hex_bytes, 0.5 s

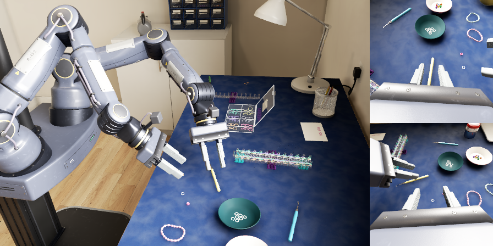R -52 560 721, 72 68 -9, -12 0 -99, 56. L 51 602 772, 14 77 -63, -98 0 -22, 34. Camera 662, -3 50 86, 100 6 0

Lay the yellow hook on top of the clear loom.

735A506928477B87BC7EB7748438AE7F37F880EB1A
